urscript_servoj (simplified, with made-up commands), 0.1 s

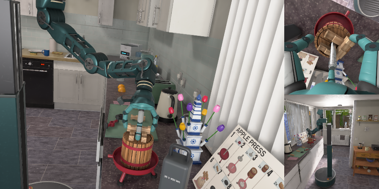R joints 48 56 48 -37 -82 -121, 430 -498 1055, -3 -5 -100, 33 94 -6, 102, tips 0 -59 153, 52 30 152, -51 30 152. Torso joints 777. Base. Camera 167 -1250 1452, 31 90 -30, 95 -29 12
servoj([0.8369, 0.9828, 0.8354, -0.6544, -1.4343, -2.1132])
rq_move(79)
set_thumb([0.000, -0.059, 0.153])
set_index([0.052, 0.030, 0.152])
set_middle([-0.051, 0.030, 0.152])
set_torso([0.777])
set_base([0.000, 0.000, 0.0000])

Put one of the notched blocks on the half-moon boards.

servoj([0.8370, 0.9839, 0.8286, -0.6548, -1.4300, -2.1100])
rq_move(96)
set_thumb([0.000, -0.068, 0.153])
set_index([0.042, 0.024, 0.154])
set_middle([-0.042, 0.025, 0.154])
set_base([0.000, 0.000, -0.0003])
